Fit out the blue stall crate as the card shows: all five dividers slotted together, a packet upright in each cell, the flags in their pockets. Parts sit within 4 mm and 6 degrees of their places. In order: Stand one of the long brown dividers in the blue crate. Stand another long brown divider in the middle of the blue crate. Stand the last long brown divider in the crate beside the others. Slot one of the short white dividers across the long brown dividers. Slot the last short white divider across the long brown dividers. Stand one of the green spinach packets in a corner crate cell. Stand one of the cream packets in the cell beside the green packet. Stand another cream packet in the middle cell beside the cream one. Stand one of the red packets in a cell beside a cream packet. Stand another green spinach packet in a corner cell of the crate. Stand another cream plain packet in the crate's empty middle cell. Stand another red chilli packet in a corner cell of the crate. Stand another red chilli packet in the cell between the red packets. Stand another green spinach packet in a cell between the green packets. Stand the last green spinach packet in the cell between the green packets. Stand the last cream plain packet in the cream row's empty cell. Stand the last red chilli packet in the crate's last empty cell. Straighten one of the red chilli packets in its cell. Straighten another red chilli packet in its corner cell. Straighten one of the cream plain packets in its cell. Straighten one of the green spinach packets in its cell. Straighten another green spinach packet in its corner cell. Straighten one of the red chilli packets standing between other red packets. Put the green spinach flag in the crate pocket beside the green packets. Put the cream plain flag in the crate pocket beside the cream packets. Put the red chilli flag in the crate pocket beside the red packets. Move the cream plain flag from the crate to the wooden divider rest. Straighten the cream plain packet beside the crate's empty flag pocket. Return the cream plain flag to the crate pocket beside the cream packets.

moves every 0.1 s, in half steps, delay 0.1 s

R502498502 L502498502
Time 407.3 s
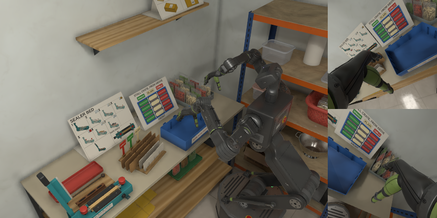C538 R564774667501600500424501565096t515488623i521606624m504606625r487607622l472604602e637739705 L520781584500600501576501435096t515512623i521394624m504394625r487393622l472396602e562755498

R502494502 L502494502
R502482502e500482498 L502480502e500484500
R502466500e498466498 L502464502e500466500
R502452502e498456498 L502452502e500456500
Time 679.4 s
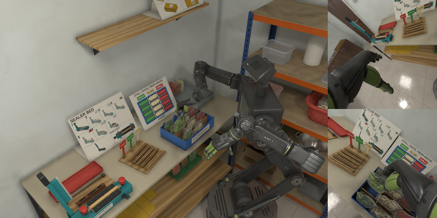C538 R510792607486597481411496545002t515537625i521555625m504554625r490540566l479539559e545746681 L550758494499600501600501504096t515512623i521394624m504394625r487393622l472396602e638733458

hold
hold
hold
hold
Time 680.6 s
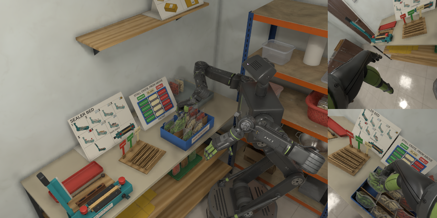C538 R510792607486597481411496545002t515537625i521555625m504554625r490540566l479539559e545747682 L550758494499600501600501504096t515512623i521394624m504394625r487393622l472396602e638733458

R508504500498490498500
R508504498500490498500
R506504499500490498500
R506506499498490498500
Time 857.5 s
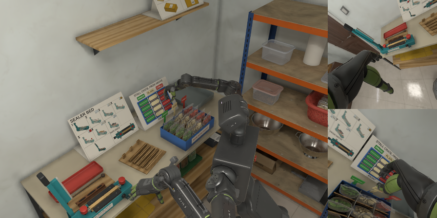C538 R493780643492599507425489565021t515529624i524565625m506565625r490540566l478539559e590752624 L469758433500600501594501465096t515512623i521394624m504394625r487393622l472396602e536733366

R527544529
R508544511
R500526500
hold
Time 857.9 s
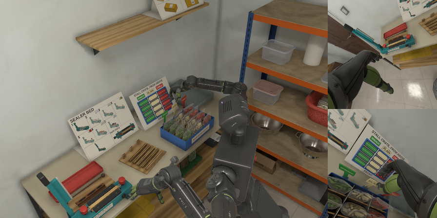C538 R499789650491599507425488565021t515529624i523565625m506565625r490540566l478539559e598754623 L469758433499600501594501465096t515512623i521394624m504394625r487393622l472396602e536733366

hold
hold
hold
R498516500502500502500
R498532500
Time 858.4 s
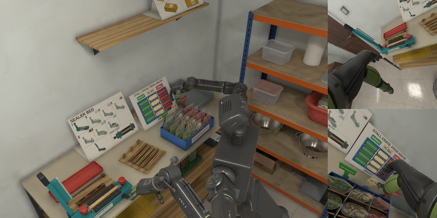C538 R499791650491599508425488565021t515529624i523565625m506565625r490540566l478539559e598755623 L469758433500600501594501465096t515512623i521394624m504394625r487393622l472396602e536733366

R500536500
R500528500
R500516498
hold
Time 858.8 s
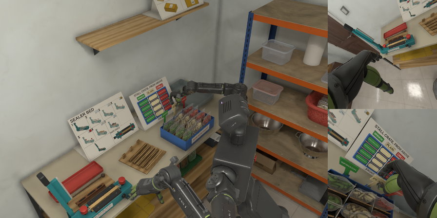C538 R499798651490599508425487565021t515529624i523565625m506565625r490540566l478539559e598756623 L469758433500600501594501465096t515512623i521394624m504394625r487393622l472396602e536733366

hold
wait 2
Rt500504500i500495500m500495500
hold
Rt500504500i500495500m500494500
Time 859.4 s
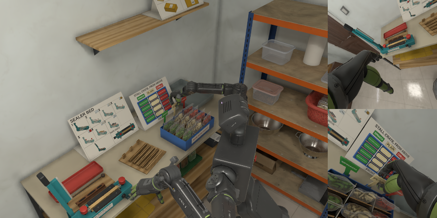C538 R499798650490599508425487565016t515531624i524563625m507562626r490540566l478539559e599756623 L469758433500600501594501465096t515512623i521394624m504394625r487393622l472396602e536733366

Rt500504500i500495500m500494500
Rt500504500i500495500m500494500
Rt500504500i500495500m500494500
Rt500504500i500495500m500495500
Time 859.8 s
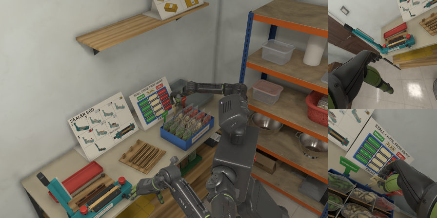C538 R499798650490599508425487565005t515536624i524556626m507555626r490540566l478539559e599756623 L469758433500600501594501465096t515512623i521394624m504394625r487393622l472396602e536733366

Rt500504500i500495500
Rt500501499i500499499m500498499
Rt501515494i498493496m499492495r500500498l501500499
Rt504529486i497487493m498486491r500500497l501500497
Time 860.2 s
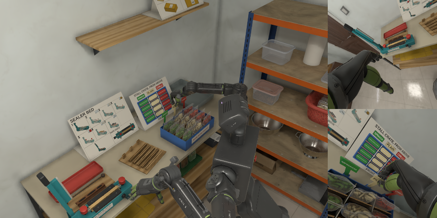C538 R499798650490599508425487565000t515537624i524553625m507552626r490540566l478539559e599756623 L469758433500600501594501465096t515512623i521394624m504394625r487393622l472396602e536733366

Rt505538479i496482491m498482488
Rt505536480r500500497l501500497
Rr500497495
hold
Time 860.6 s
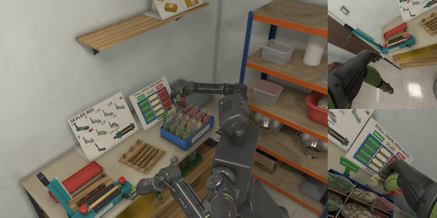C538 R499798650490599508425487565000t515540623i521553625m506551625r490540562l479539556e599756623 L469758433500600501594501465096t515512623i521394624m504394625r487393622l472396602e536733366

Rr500498497
hold
Rt505534481
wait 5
R500474500
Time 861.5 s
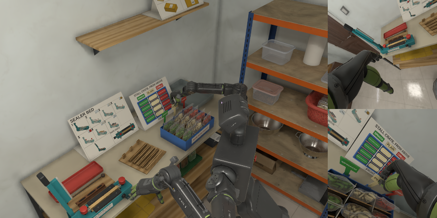C538 R499798650490599508425487565000t515540623i520553625m506551625r490538559l479539555e599756623 L469758433500600501594501465096t515512623i521394624m504394625r487393622l472396602e536733366

R500448498
R494424493
R487410488
R472406475500498500500e460478504
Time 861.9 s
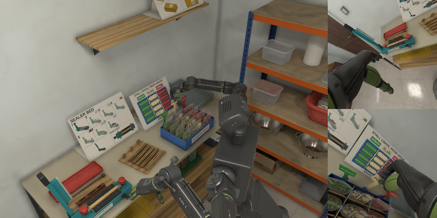C538 R498786650490599508425487565000t515540623i520553625m506551625r490538559l479539555e597755623 L469758433500600501594501465096t515512623i521394624m504394625r487393622l472396602e536733366

R458410464e444470504
R451410459500496498500
R448416458500496498500
R438442450500496500500
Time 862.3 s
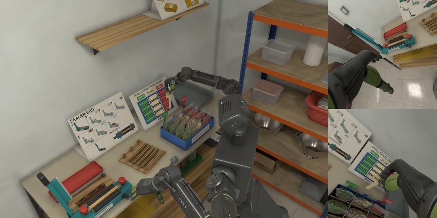C538 R489766642490599508423488563000t515540623i520553625m506551625r490538559l479539555e586749624 L469758433500600501594501465096t515512623i521394624m504394625r487393622l472396602e536733366

R428474441500496500500
R426508438500494500500
R426536440500494500500
R429554443502496500500e442506488
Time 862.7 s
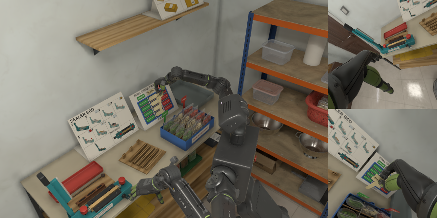C538 R473764630491599507421488560000t515540623i520553625m506551625r490538559l479539555e570745622 L469758433500600501594501465096t515512623i521394624m504394625r487393622l472396602e536733366

R433560445500496502500e446508487
R435562444500494502500e446514485
R435562444500494500500e441516480
R435562444500494500500e442516477
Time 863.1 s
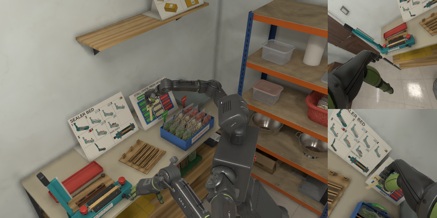C538 R458777617491599507419488557000t515540623i520553625m506551624r490538559l479539555e558747619 L469758433500600501594501465096t515512623i521394624m504394625r487393622l472396602e536733366

R436560446500496502500
R441556451500496502500
R448552456500496500500
R458542464500496500500
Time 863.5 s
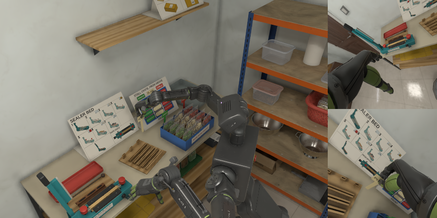C538 R444791606491599507417489554000t515540623i520553625m506551624r490538559l479539555e544751614 L469758433500600501594501465096t515512623i521394624m504394625r487393622l472396602e536733366

R470534474
R487518486
hold
R502498502500500502500
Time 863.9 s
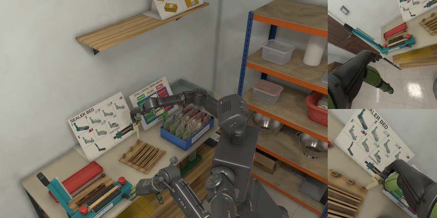C538 R438797601491599507416489553000t515540623i520553625m506551624r490538559l479539555e537755609 L469758433500600501594501465096t515512623i521394624m504394625r487393622l472396602e536733366

hold
hold
hold
R502500502500496500500
R504504499498490502500
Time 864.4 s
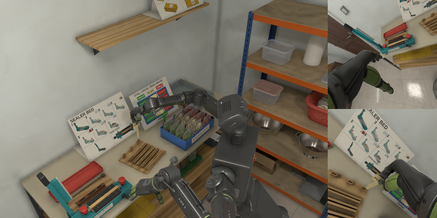C538 R438797601490599507416488553000t515540623i520553625m506551624r490538559l479539555e537755609 L469758433500600501594501465096t515512623i521394624m504394625r487393622l472396602e536733366

R504506499498488502500
R502506500498490502500
R502506500498490502500
R502506500498490502500
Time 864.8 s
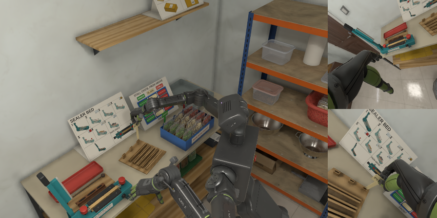C538 R438799601488599505412487546000t515540623i520553625m506551624r490538559l479539555e539756610 L469758433500600501594501465096t515512623i521394624m504394625r487393622l472396602e536733366

R502504498498490502500
R504504497500492502500
hold
hold
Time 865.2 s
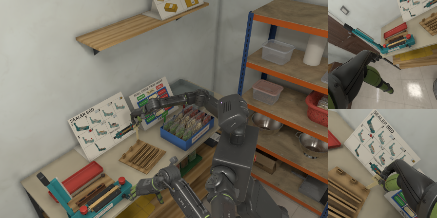C538 R438800600486599504409486540000t515540623i520553625m506551624r490538559l479539555e540757611 L469758433500600501594501465096t515512623i521394624m504394625r487393622l472396602e536733366

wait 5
R502500500
R502502500
R502508500
R502512502
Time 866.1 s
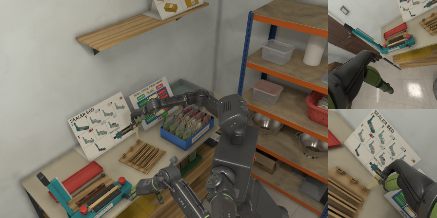C538 R438801600486599504409486540000t515540623i520553625m506551624r490538559l479539555e540758611 L469758433500600501594501465096t515512623i521394624m504394625r487393622l472396602e536733366

R502510502
R502504502
hold
R502500500
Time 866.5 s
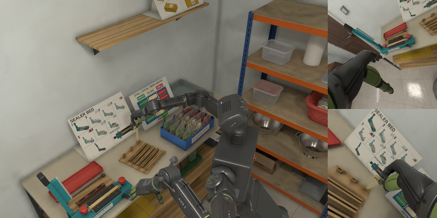C538 R437803600486599504409486540000t515540623i520553625m506551624r490538559l479539555e540759611 L469758433500600501594501465096t515512623i521394624m504394625r487393622l472396602e536733366

hold
hold
hold
R504512501e502498502
R504524501
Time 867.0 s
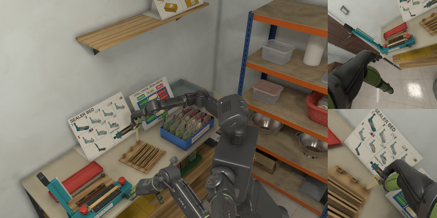C538 R437803600486599504409486540000t515540623i520553625m506551624r490538559l479539555e540759611 L469758433500600501594501465096t515512623i521394624m504394625r487393622l472396602e536733366

R502524502
R502518500
hold
R504500499
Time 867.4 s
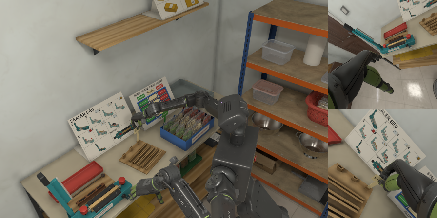C538 R438809600487599504409486540000t515540623i520553625m506551624r490538559l479539555e540760611 L469758433500600501594501465096t515512623i521394624m504394625r487393622l472396602e536734366

hold
hold
hold
Rt502518492i500490496m499491495
Rt500499500i500499500m500499500l500500501
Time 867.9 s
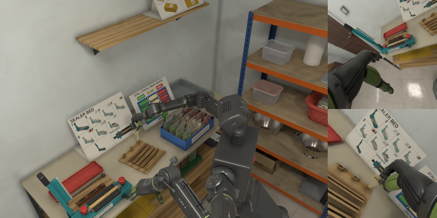C538 R438809600486599504409486540000t515540623i520553625m506551624r490538559l479539555e540760611 L469758433500600501594501465096t515512623i521394624m504394625r487393622l472396602e536734366

Rt500498500i500502500m500502500l500500501
Rt500497500i499504500m501504500l501500500
Rt500491500i500512500m500513500r500500501l500500501
Rt500488500i501513500m501515500r500500502l500500502
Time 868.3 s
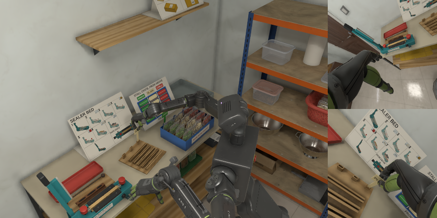C538 R438809600486599504409486540002t514537623i520555625m505553625r490537559l479539555e540760611 L469758433500600501594501465096t515512623i521394624m504394625r487393622l472396602e536734366

Rt501492500i503508500m501511500r500502505
Rt501496500r500501503l501500502
Rt500500501r500501502l501500502
Rt500500501i501500501r500501501
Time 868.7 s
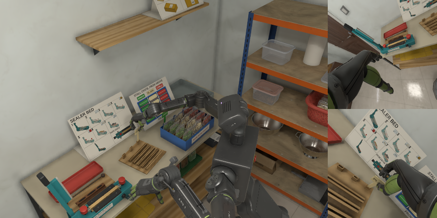C538 R438809600486599504409486540025t515527623i522567625m506567625r490539563l479539558e540760611 L469758433500600501594501465096t515512623i521394624m504394625r487393622l472396602e536734366

Ri501500500r500501501
Rr500501501l500500501
R502482502r500501501
R505454503r500501501
R524440515500500498500
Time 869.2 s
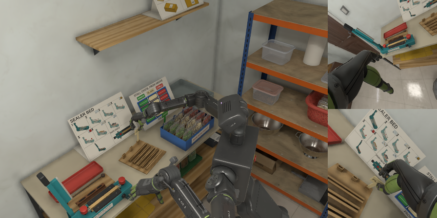C538 R438806600486599504409486540025t515527624i524567625m506567625r490540565l479539559e540760612 L469758433500600501594501465096t515512623i521394624m504394625r487393622l472396602e536734366

R554446536499500496500r500500501
R578458551497500495500
R588470557497500495500
R590478559497500495500e582488532
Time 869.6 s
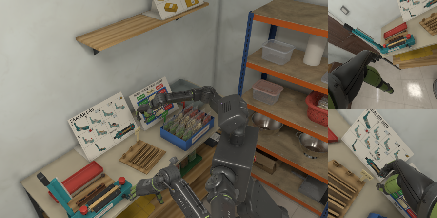C538 R450796608489599503409489540025t515527624i524567625m506567625r490540566l479539560e550756617 L469758433500600501594501465096t515512623i521394624m504394625r487393622l472396602e536734366

R588480559496502493500e581488526
R588478557496502493500e580490520
R588478557499500494500e581494516
R590484557499502494500e584498511
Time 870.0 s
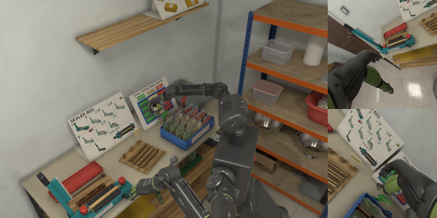C538 R470791621493600501409493541025t515527624i524567625m506567625r490540566l479539560e568753623 L469758433500600501594501465096t515512623i521394624m504394625r487393622l472396602e536733366

R590490559497502495500
R588506557496500493500
R583524556498500492500
R576536550499502494500
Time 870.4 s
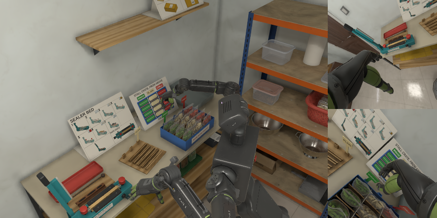C538 R489791634498600500409498542025t515527624i524567625m506567625r490540566l479539560e586754624 L469758433500600501594501465096t515512623i521394624m504394625r487393622l472396602e536734366

R566542543499502496500
R554544536499500496500
R543538528499500496500
R528526519
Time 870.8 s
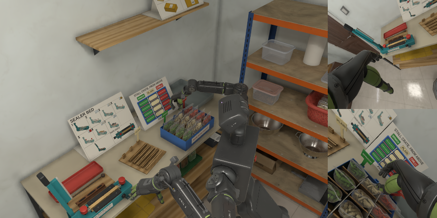C538 R503801643501600499410501543025t515527624i524567625m506567625r490540566l479539560e599756622 L469758433500600501594501465096t515512623i521394624m504394625r487393622l472396602e536734366

hold
hold
R498498498
hold
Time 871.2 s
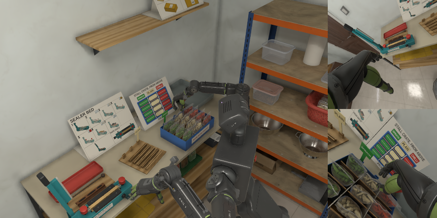C538 R506803644501600499410502543025t515527624i524567625m506567625r490540566l479539560e602756622 L469758433500600501594501465096t515512623i521394624m504394625r487393622l472396602e536734366

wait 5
R500498498
hold
hold
R500520498
R500540498
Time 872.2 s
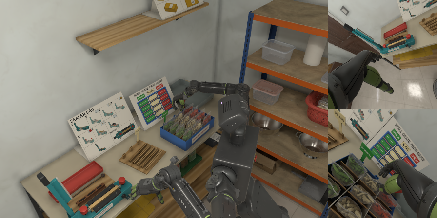C538 R506803644501600499410501543025t515527624i524567625m506567625r490540566l479539560e602756622 L469758433500600501594501465096t515512623i521394624m504394625r487393622l472396602e536733366

R500550498
R500550498
R502546498500502500500
R502538498
